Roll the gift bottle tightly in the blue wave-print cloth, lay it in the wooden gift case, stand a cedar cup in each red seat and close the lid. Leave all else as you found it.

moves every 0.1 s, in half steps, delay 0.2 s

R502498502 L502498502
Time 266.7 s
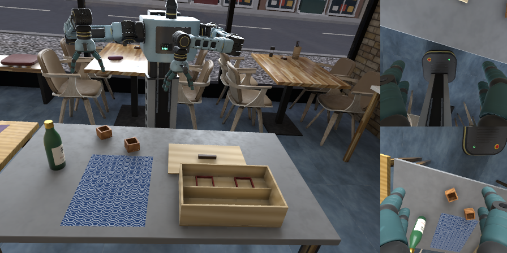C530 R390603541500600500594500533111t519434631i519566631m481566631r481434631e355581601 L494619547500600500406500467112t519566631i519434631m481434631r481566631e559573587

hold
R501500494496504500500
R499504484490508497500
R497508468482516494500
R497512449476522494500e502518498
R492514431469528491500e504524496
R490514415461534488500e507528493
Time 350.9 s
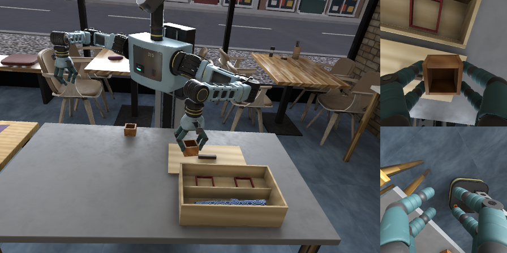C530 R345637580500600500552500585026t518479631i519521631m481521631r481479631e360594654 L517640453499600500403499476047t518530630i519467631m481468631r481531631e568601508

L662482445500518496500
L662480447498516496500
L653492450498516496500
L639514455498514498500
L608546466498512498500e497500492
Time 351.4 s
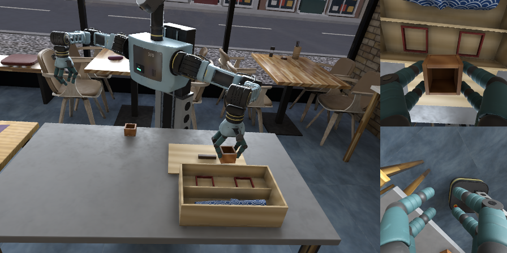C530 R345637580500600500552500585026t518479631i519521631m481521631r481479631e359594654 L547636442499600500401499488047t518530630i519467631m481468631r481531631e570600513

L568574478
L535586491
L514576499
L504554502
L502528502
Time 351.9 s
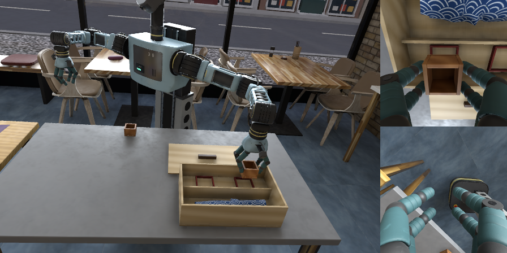C530 R346637580500600500552500585026t518479631i519521631m481521631r481479631e360594654 L565648436499600500400499494047t518530630i519467631m481468631r481531631e570600512

hold
hold
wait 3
L498498502
L498496504
hold
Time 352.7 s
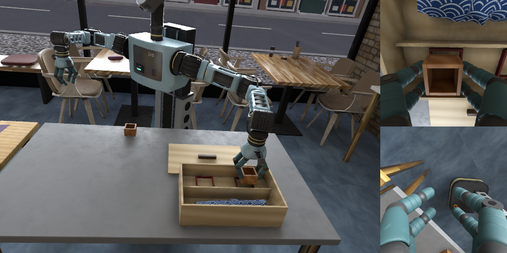C530 R346637580500600500552500585026t518479631i519521631m481521631r481479631e359594654 L565654436500600500400500494047t518530630i519467631m481468631r481531631e570600513

Lt500473491m500544480
hold
hold
L498510500
L496520498500502500500
L496526498
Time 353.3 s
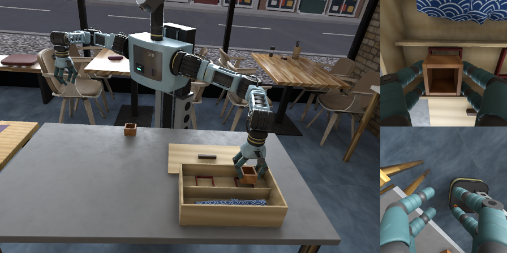C530 R346637580500600500552500585026t518479631i519521631m481521631r481479631e359594654 L565653436500600500400500494047t518530630i519467631m481468631r481531631e570600513

L496526500
L498526502
L500522502
L502516502
hold
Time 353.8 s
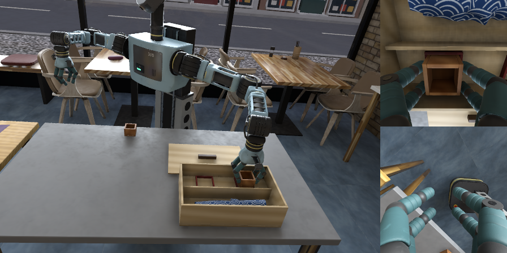C530 R346637580500600500552500585026t518479631i519521631m481521631r481479631e359594654 L564659436500600500400500495047t518530630i519467631m481468631r481531631e570600512

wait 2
Lt500479495i500535488m500535488r500468489
Lt500493499i500512498m500512498r500488498
Lt500501500i500499500m500499500r500501500
Lt500503500i500497500m500497500r500503500
Lt500505500i500495500m500495500r500505500
Lt500507500i500493500m500493500r500507500
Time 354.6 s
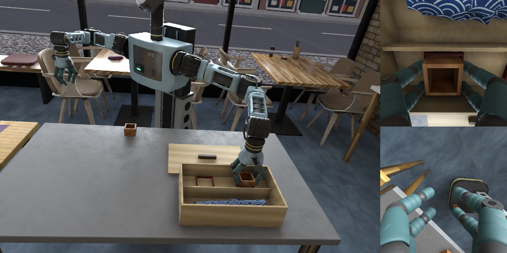C530 R345637580500600500552500585026t518479631i519521631m481521631r481479631e359594654 L564660436500600500400500495051t518532631i519465631m481466631r481533631e570600512

Lt500506500i500495500m500495500
Li500498500m500498500
Lt500501500r500501500
hold
hold
L500482502e500506500
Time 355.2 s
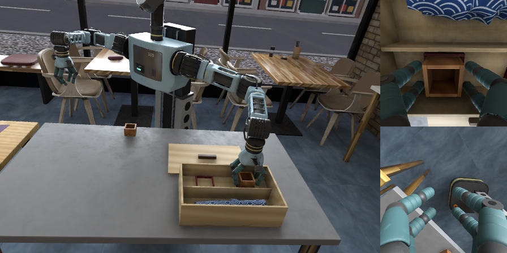C530 R346637580500600500552500585026t518479631i519521631m481521631r481479631e359594654 L564661436500600500400500495064t518540631i519460631m481460631r481540631e570600512

L496460502t500501500i500499500m500499500r500502500e500504500
L483422506e502502504
L463398513e500496498
L421408525e502498504
L382438535e500498500
L353474545e497502494
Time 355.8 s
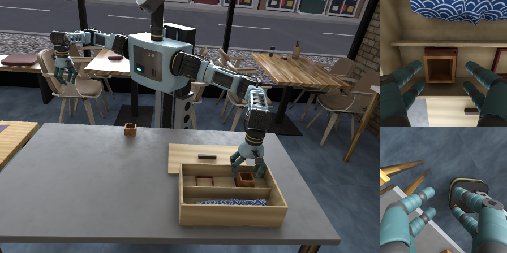C530 R346637580500600500552500585026t518479631i519521631m481521631r481479631e359595654 L562650436500600499400500495065t518540631i519459631m481460631r481541631e570600513

L341496549502498500500
L335510551
L335514551
L333516551
L334516553
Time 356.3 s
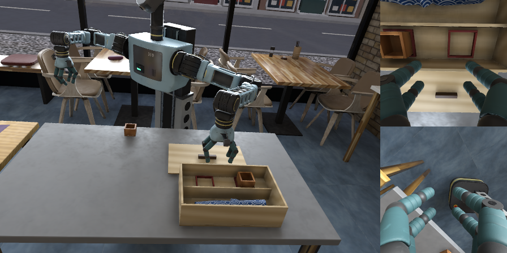C530 R345637580500600500552500585026t518479631i519521631m481521631r481479631e359594654 L533643444501600499400501494065t518540631i519459631m481459631r481541631e569599511

L334516555
L336516559
L339516565
L342516574
L346516582502498502500e407458421
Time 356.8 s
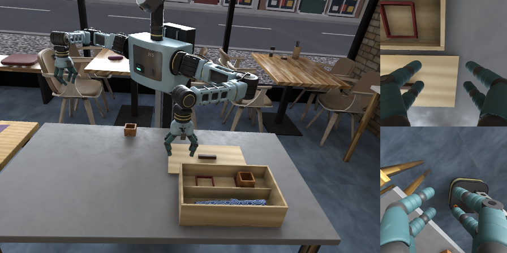C530 R345637580500600500552500585026t518479631i519521631m481521631r481479631e359594654 L499646454501600499400501494065t518540631i519459631m481459631r481541631e561593497

L351516591e393460424
L360516601e382456433
L371516614
L387514630
L404514644
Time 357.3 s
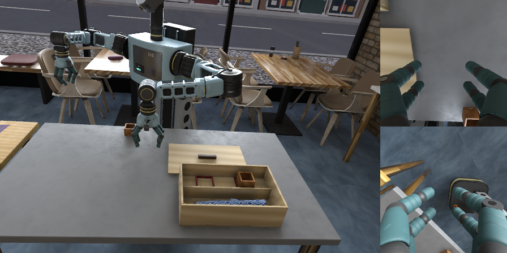C530 R345637580500600500552500585026t518479631i519521631m481521631r481479631e360594654 L466650471502600500400502493065t518540631i519459631m481459631r481541631e541584480

L425514656502498504500
L443514663
L454514666e372490494
L461516659e361490507
L470522630
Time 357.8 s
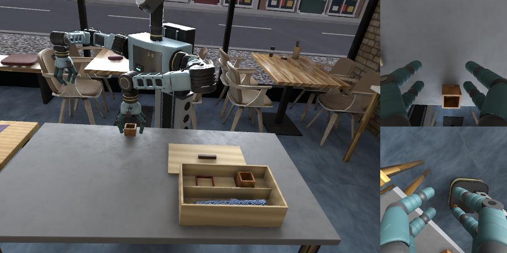C530 R345637580500600500552500585026t518479631i519521631m481521631r481479631e360595654 L446653500501600499400501492065t518540631i519459631m481459631r481541631e515580473

L479528592
L491522553
hold
hold
hold
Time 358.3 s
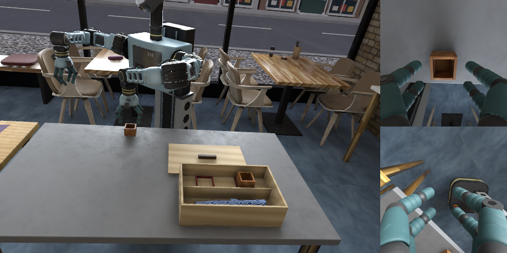C530 R345637580500600500552500585026t518479631i519521631m481521631r481479631e360594654 L439657525500600499400500492065t518540631i519459631m481459631r481541631e491580474

hold
hold
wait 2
L504502498
hold
hold
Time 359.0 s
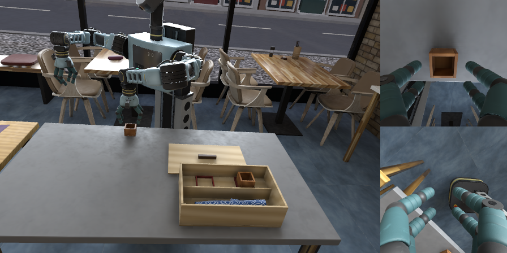C530 R345637580500600500552500585026t518479631i519521631m481521631r481479631e360594654 L439658525500600500400500492065t518540631i519459631m481459631r481541631e492580474

hold
L502512500
L502526500
L502540500
L502548500t500495500i500505500m500505500r500495500
L502546500
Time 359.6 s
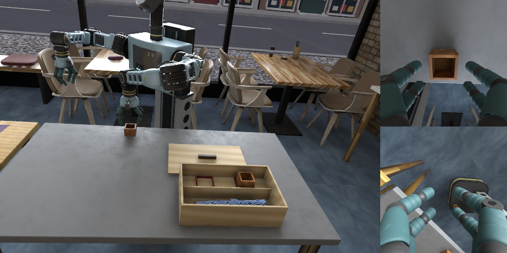C530 R345637580500600500552500585026t518479631i519521631m481521631r481479631e360594654 L439660525500600500400500492065t518540631i519459631m481459631r481541631e491582474

L504540500t500495500i500505500m500505500r500495500
L504524500t500495500i500505500m500505500r500495500
L504512500t500495500i500505500m500505500r500495500
Lt500495500i500505500m500505500r500495500
Lt500500501i500501500m500501500r500495500
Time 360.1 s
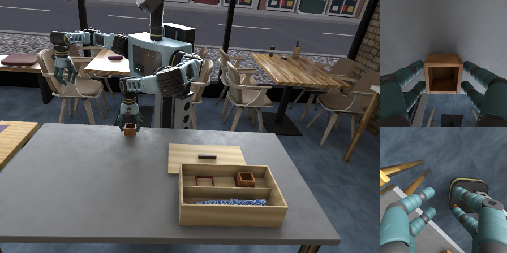C530 R345637580500600500552500585026t518479631i519521631m481521631r481479631e360594654 L440668525500600500400500492055t518535631i519464631m481464631r481536631e489586474

Lt500495500i500509499m500509499r500491499
Lt500483496i500526493m500526493r500475494
Lt500472491i500541484m500541484r500461485
Lt500471489i500544481m500543481r500457481
L502490500m500543481
L502472498t500472490
L506444480r500459482
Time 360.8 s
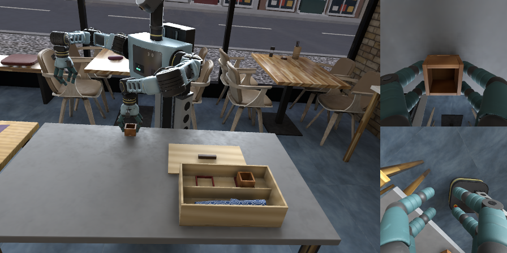C530 R345637580500600500552500585026t518479631i519521631m481521631r481479631e360594654 L440669525500600500400500492047t518531631i519467631m481468631r481531631e489586474

L510418453
L518412415
L525430378
L534452353
L545466342500502498500e620496507
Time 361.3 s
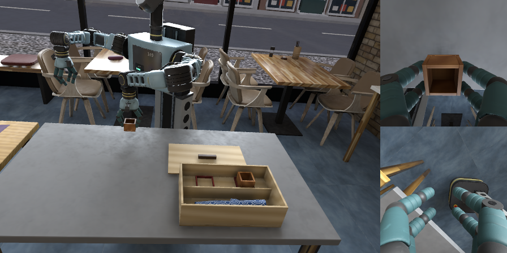C530 R345637580500600500552500585026t518479631i519521631m481521631r481479631e360594654 L440657519500600500400500492047t518530630i519467631m481468631r481531631e498580473

L565472345
L584474353
L603474365
L618474376
L629474386
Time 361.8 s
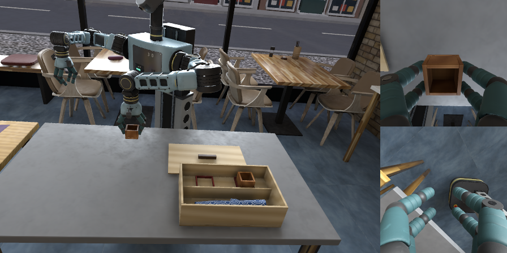C530 R345637580500600500552500585026t518479631i519521631m481521631r481479631e360595654 L451649487500600501400500493047t518530630i519467631m481468631r481531631e525580475

L636474394
L642474401
L645474407498502498500
L647474411
L649476415
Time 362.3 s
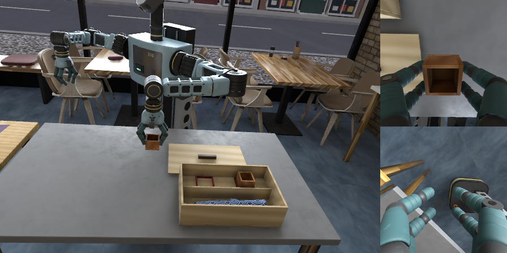C530 R345637580500600500552500585026t518479631i519521631m481521631r481479631e360595654 L477643463499600501400499493047t518530630i519467631m481468631r481531631e550587486

L651476416
L651474416
L644486421e519516528
L631508428e510516519
L602540445
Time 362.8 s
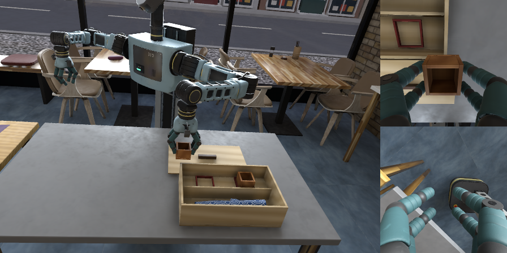C530 R345637580500600500552500585026t518479631i519521631m481521631r481479631e360595654 L507638445499600501400499494047t518530630i519467631m481468631r481531631e562592498

L565572466
L534586483
L513580495
L506556501
hold
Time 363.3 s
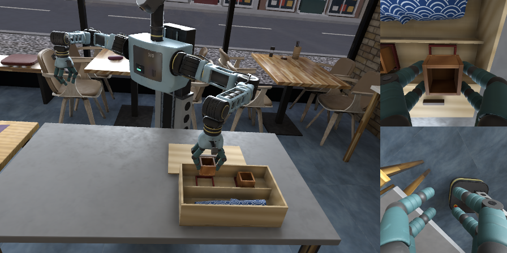C530 R346637580500600500552500585026t518479631i519521631m481521631r481479631e359595654 L527647434500600501400500494047t518530630i519467631m481468631r481531631e564595500

L502510502
hold
hold
hold
hold
